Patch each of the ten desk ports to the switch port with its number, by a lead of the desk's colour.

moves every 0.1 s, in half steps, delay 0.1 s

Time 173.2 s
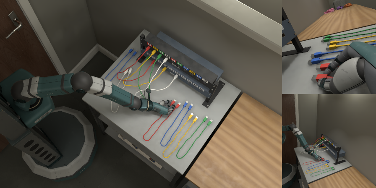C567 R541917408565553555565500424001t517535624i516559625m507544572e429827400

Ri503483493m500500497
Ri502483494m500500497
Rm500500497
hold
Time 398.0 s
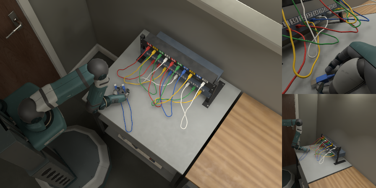C567 R471917431525553581596500471014t516527624i515569626m506543574e450807407

R500506502t496497501
hold
Rt497499500i500496499
Rt499504500i500494500
Rt499505500i500495500
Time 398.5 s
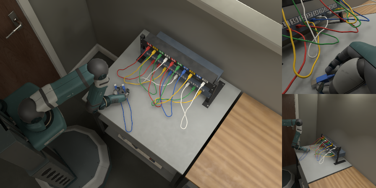C567 R471917431525553581596500471013t516527624i515567625m506543574e450807407

Ri500495500
Rt499505500i500493500
Rt498505500
Rt499505499i501492499
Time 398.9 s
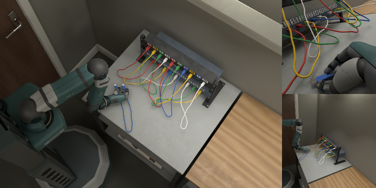C567 R472917431525552581596500471007t516531625i516564626m506543574e450807407

R498506502498500502500t499502499i500494498
Rt499509497i501488496m500500498
Rt500515495i502483494m500500497
Rt500519493i503481493m500500497
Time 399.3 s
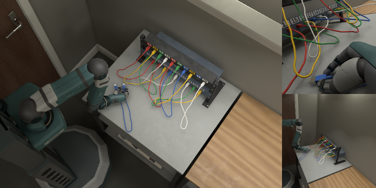C567 R471917431525553581596500471003t517534624i516559626m506544573e450807407

Rm500500497
Rm500500497
Rm500500497
R500504500t500517494m500500497
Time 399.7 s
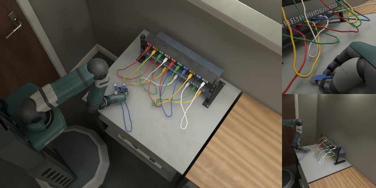C567 R471917431525553581596500471001t517535624i516558625m506544570e450807407

hold
R500492496m500500497
R501476492500502500500
R503456482500504500500t500514495i502486495m500500497
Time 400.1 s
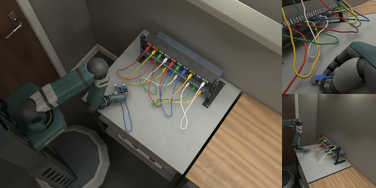C567 R471916431525553581596500471002t517535624i516558625m506544566e450806407

R506440472500508498500t500509497i501491497
R523432462502512498500t500508498i501492498m500501498
R546432453502516498500
R568440451502518498500
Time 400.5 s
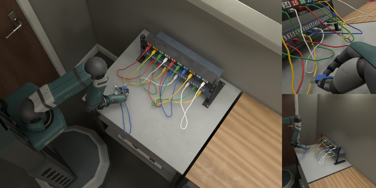C567 R477902423532552579593499463003t517534624i516559626m506545563e450791399

R582450452502520498500
R588458453502518498500
R590462453500518498500
R592464453500516496500
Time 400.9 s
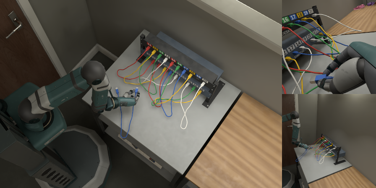C567 R495892413543551575587499451003t517534624i516559626m506545563e450781388

R594464453500516496500t500510497i501490497
R596468455500516498500t500509497i501491497
R598474455502514498500t500511496i501490496
R600482458500514498500t500513496i502488496
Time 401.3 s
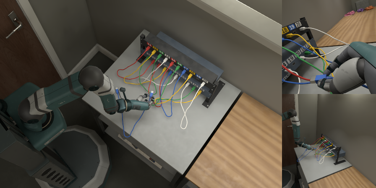C567 R512886405551550571582498443003t517534624i516558626m506545563e450777381

R601490460500512498500t500515495i502486495
R601494462500510498500t501516494i503485494
R603496464500510496500t501518493i503483493
R604502478
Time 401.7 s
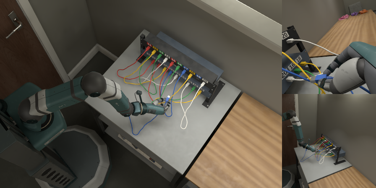C567 R534884397557548567577497436002t517534624i516558625m506545563e452779376

R600510500500502498500t501518494
R580520534500496496500
R553528568502490496500
R521536590502486498500
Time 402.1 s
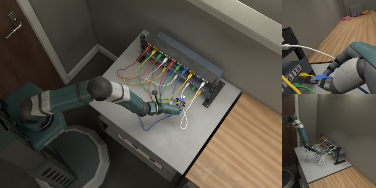C567 R554887403557546568578495437002t517535624i516558625m506545563e457791377

R498540598500484498500
R483538585500486498500
R479530567502490498500t500517494i503482493
R486520547502492498500t500511496i502488496
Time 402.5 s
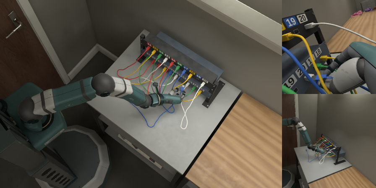C567 R552895421551545573583495445002t517535624i516558625m506545563e458799385

R499510536500494498500t499507498i501491498
R504506522
R503502510t499508498
Rt500509498i502490497
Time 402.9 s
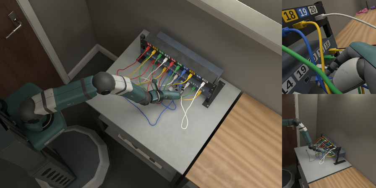C567 R552896426550545574585494447003t516533624i516558626m506545563e458802387

hold
hold
R500498500500500502500
R500498500500500504500t500510497
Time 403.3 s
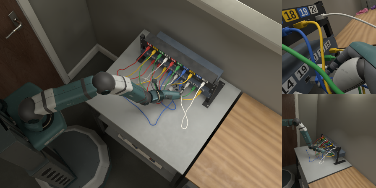C567 R552896426549545575585494447003t516533625i516558626m506545563e458802387

R500498502502500506500
R502498502501502508500
R502498502501502510500
R502498502501502510500
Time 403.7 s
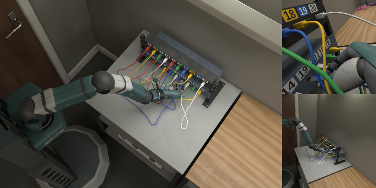C567 R552896426547547575585500447003t516533625i516558626m506545563e457800388

R502498502501502508500
R502496502502502506500
R502498500500500506500
R502498500500500504500
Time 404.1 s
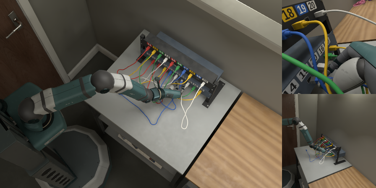C567 R552895427546548575584505446003t516533625i516558626m506545563e457798388

R504500502
R504500504
R506500504
R508500503
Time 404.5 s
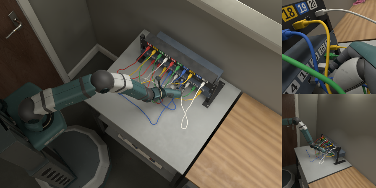C567 R553895428545549575584505446003t516533625i516558626m506545563e457798388

R506500502
R504500504500500502500
R504498506
R506498506t500511497i501489496
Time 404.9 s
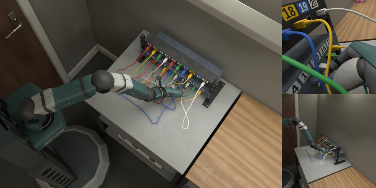C567 R554896428544549575584506446003t515533625i516558626m506545563e457799388

Rt501513496i502487495
R504500504t501514496i502486495
Rt502516495i503484494
Rt502518494i503482493
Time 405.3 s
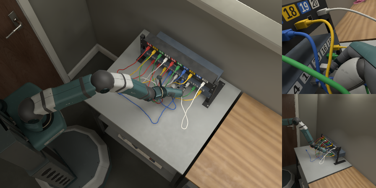C567 R554895429544549575584506446002t514534625i516558626m506545563e457799388

Rt503520493i504480492
Ri503480492
hold
hold
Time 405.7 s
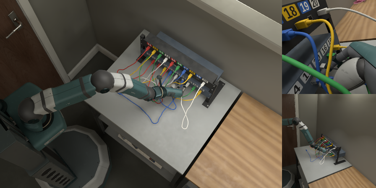C567 R554895429544549575584506446001t512534624i517557626m506545563e457799388

hold
hold
hold
hold
hold
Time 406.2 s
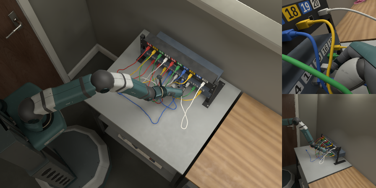C567 R554895429544549575584506446001t511534624i516557626m506545563e457799388

hold
R498500504500498500500
R493498508t507529488i505472486m500500501
R491498509t509539480i508463478
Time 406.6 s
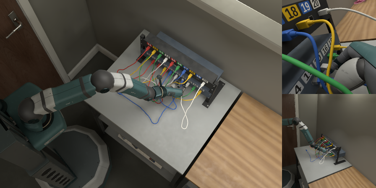C567 R554895429544549575584506446001t511534624i516557626m506545563e457799388

R491498511500498500500t508539479i508462477
R491500515t508539479m500500499
R491500517498496500500i508461476
R492502523
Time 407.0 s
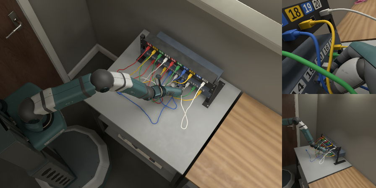C567 R553894430544549576585506447000t512536624i516557626m506545563e457798389

R496502528500496500500
R502502530500496500500
R506502533
R504502530
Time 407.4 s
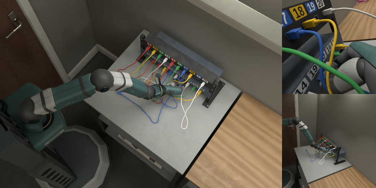C567 R553894432543549576585506448001t513535624i516557626m507545563e456798390

hold
hold
hold
R495504508t508538480i509460476
R494504494500500500500t506527488i506471485m500500502
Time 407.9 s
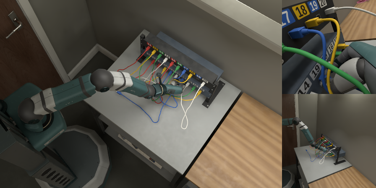C567 R554894433543549576585506448000t512536624i516558626m507545563e456799390

R494504494t503503498i501496497m500499507
R492502495500500500500t501486500i499514499m500500507
R491494489t501483500i499517500m500499508
R489486483500502500500t500482500i499517500
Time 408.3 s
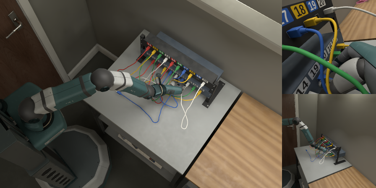C567 R553895432543549576585506448005t515533624i516561625m507544568e457799390

R486480475498502502500t501487500i500508500m500499503
R483478465498504502500i500504500m500500502
R482480444492504503500i500500501
R482482424486504505500t500499500i500498500
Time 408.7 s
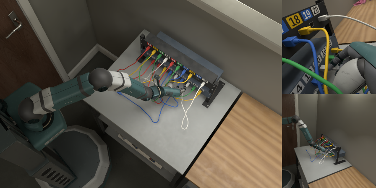C567 R550891426544550574584506446030t515514624i515577625m507543574e456793387

R470476421481502509500t500501500
R452464426479500510500t500502500
R436454439479496510500t499503500
R430450448479496508500t499503500
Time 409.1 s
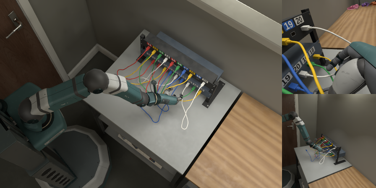C567 R544886410543561567583503444029t516515624i515575625m507543574e452780380

R437456463483496509500t499503500
R452464474487496507500t500503501
R465476483492496505500
R475484488494498504500t500501500
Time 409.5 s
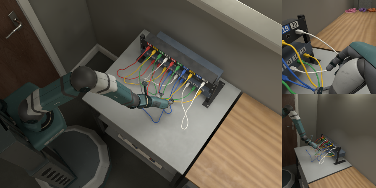C567 R531877401538571560584501446026t515518624i515575625m507543574e443765375

R487490493
hold
hold
hold
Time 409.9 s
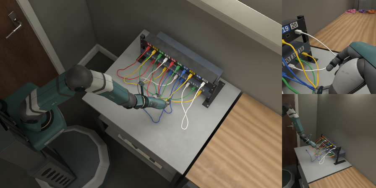C567 R527875400536573558585501447025t515519624i515575625m507543574e440762374

hold
R487508507494494502500t500505500i500495500
R473516514488488503500i500491500
R454522521482482503500i500496500
R442524524480478502500t500504500i500496500
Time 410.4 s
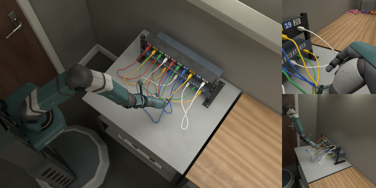C567 R524877401533576557587500450019t515522624i515570625m507543574e440762375

R436526523476474504500i500497500
R436526525476474504500t500504500
R436526525478472502500t500504499i500497499
R436528525478472502500t501514496i502487496m500500497
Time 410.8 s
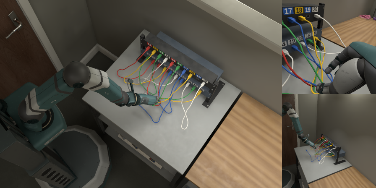C567 R510883406520586547595494469012t515527624i515566625m507543574e438760379

R438528525478472502500t500503499i500497499m499500500
R440530527478472502500t501509498i501492498m500500498
R440530527480470502500t499493502i499507502m500500501
R442530528480470502500t500501500i500499500m500500499
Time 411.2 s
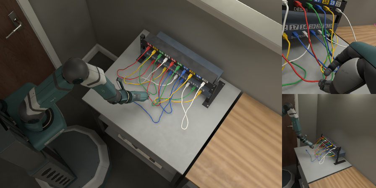C567 R498889409512592537599492488001t516535622i516558623m506543573e437760382

R444532526480470502500t499493502i499507502m500500502
R446532528482470501500
R446532528482470501500
R446532528482470501500
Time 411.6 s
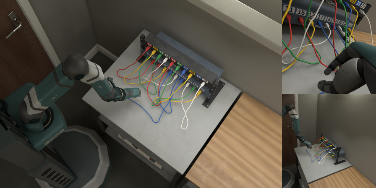C567 R484896415504597523599493513009t515529624i516564625m506543574e437763389

R446532526482468501500
R446532526482468501500
R448530526484468499500
R450530524484470499500
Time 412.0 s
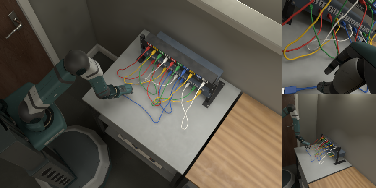C567 R474903419500599512594496534011t515528624i515565625m506543575e437765393

R456524521488474499500
R465518517490480501500
R475512512494486500500
R483508509496490500500
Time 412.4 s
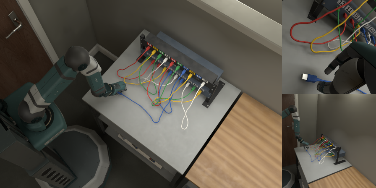C567 R465908423500600502586499551011t515528624i515565625m506543575e436768399

R490504505
hold
R500500500500500500500
R500500500
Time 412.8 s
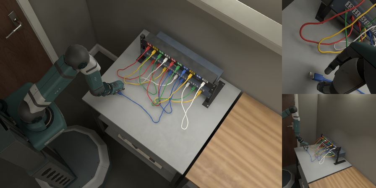C567 R463909424500600500583500555011t515528624i515565625m506543575e435768401

R502502502
R510512505
R515522507
R513528507
R508528505
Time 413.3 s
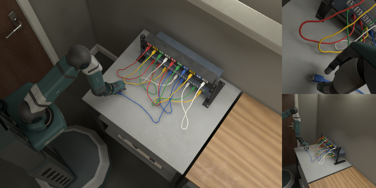C567 R465912425500600500584500555011t515528624i515565625m506543575e437771402

R502524504
R500518502
R500510502
hold
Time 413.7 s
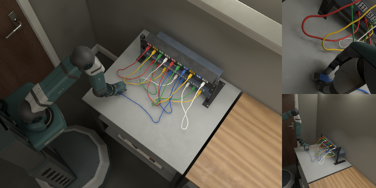C567 R466916425500600500584500555011t515528624i515564625m506543575e439776403

hold
Rt500505500i500497500
hold
R500504498t500506500i500496500
Rt500506499i500496500
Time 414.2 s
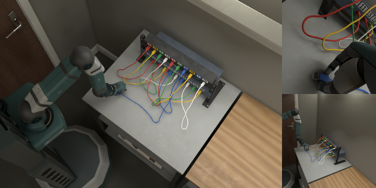C567 R465916425500600500583500555008t514530625i515562625m507543575e439776403

R502504500t500507499i500496500
Ri500496500
Rt501504499i501498499m500500499
Rt501507498i501494498m500500497
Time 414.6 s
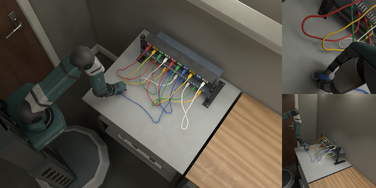C567 R466916425500600500584500555004t515532625i516559626m507543574e439776403

Rt501508497i501493497
Rt501509498m500500497
R500504500502504500500i501493498m500500497
R502504498508512505500m500500497
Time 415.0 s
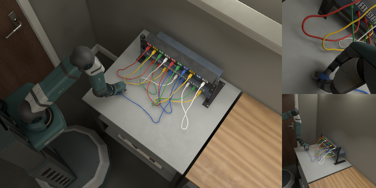C567 R466916425499600500584500554003t514533624i516559625m507544571e440776403

R502506498512520507500
R502506496515526507500t502508498m500500497
R502506496519530508500
R500506496521532508500t503508498m500500497
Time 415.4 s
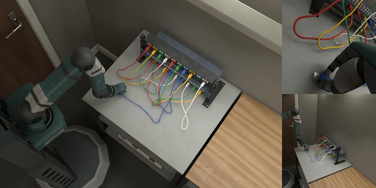C567 R466916425495599512592500539003t513533624i516559625m507544567e441777403

R500506496523532508500
R500508494524532506500t504508498m500500497
R498508494524530506500
R498508496526530504500
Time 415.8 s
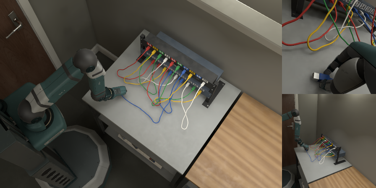C567 R466916425495596527598500520002t513535624i516560625m507544565e442778402

R498508496526530502500t504506499m500501499
R496510496528528502500
R496510496528528500500
R496510494530526498500
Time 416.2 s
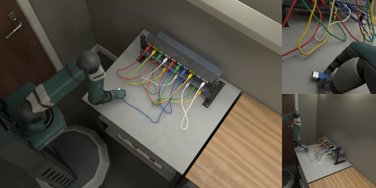C567 R466916425501588547600500497002t516535624i516560625m507545563e445784403

R496512494530524498500
R496512496532522496500t500506498
R496512496533522494500
R496512496533520494500
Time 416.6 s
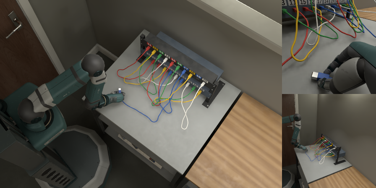C567 R466917424513575565598499481003t517535624i516560625m507545563e449794404

R496514496535518493500
R496514496535516491500
R496514496531512492500
R498512498527510494500t498506499
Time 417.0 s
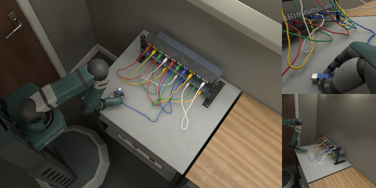C567 R465917424525556579595499470002t517535624i516559625m507545563e451808405

R498510498518506495500
hold
R500506500502500500500
hold
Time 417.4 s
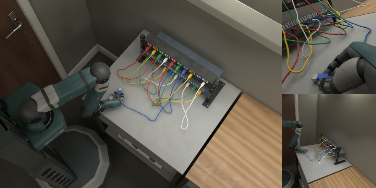C567 R465917424529548583594499467002t517535625i516559625m507545563e452813406

hold
hold
R504490496500502502500t498511496i502487496
R509474491498504502500t498516494i503482493
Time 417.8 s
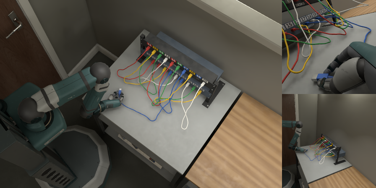C567 R465917424529548583594500467002t516535625i516559625m507545563e452813405

R519452483498506500500t499514495i502485494
R528438476498508498500t501511496i502488495
R538426471498510498500t502512496
R549420466498512498500t502513496i502488496
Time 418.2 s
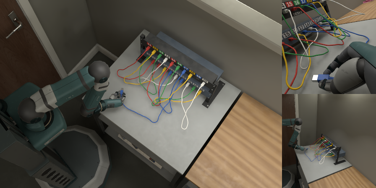C567 R470907420533549580593499463002t514534624i516558625m507545563e452803402

R557418464498514498500
R563418465496514498500t502514496
R567420467496512498500i502487495
R569424469496512498500t502514495i502486495
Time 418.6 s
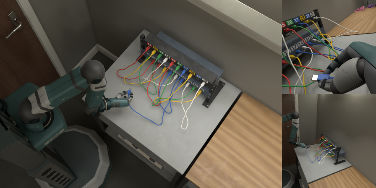C567 R482890413541550576589497454002t514534624i516558625m507545563e450783391

R571428467496512498500
R575432468496512498500t502515495
R583438470496510498500i503485494
R589444471496510498500
